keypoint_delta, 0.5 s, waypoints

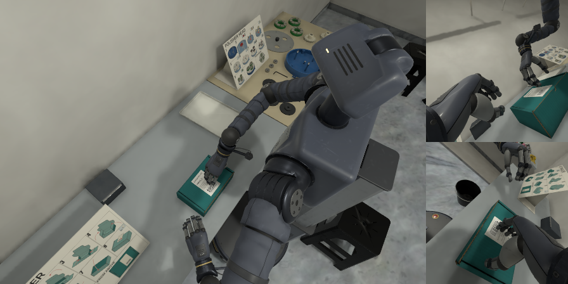R 86 965 423, 8 99 11, -56 13 -82, 77, tips 15 4 125, 20 95 125, 5 96 126, -12 91 122, -27 91 109. L -6 920 199, -25 58 78, 17 82 -55, 21, tips 15 -29 124, 21 -64 125, 4 -65 125, -13 -65 122, -27 -67 109. Base. Camera 1077, 5 85 52, 100 -6 0

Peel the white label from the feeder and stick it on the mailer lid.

R549458580498501498503500505t500499500i500496500m499495500r500501500l500502499 L501500500500504498499496503t500500500i500500500m500500500r500500500l500500500 B500500500
